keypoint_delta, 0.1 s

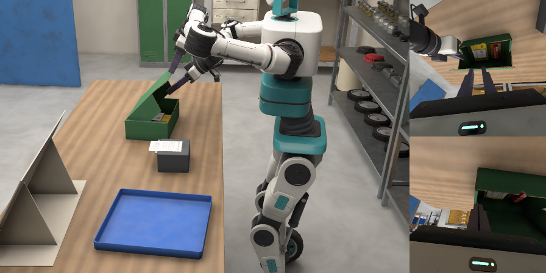R -138 745 1911, -74 66 10, -15 -2 -99, 2. L -115 597 1785, -36 88 29, -22 22 -95, 24. Base. Camera 868, 1 45 89, 100 -2 0

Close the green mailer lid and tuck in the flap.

R499500500500500495502500504 L520522498477489496481489504 B500500500
